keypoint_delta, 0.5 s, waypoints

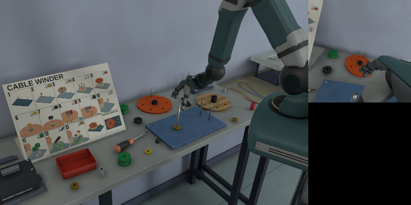R 129 631 1130, -37 92 -10, -26 0 97, 96, tips 16 -11 123, 22 104 125, 6 102 126. Base. Camera 787, 2 49 87, 100 -3 0

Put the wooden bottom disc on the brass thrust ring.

R510492512496501523510501483t499515501i501487501m501490500
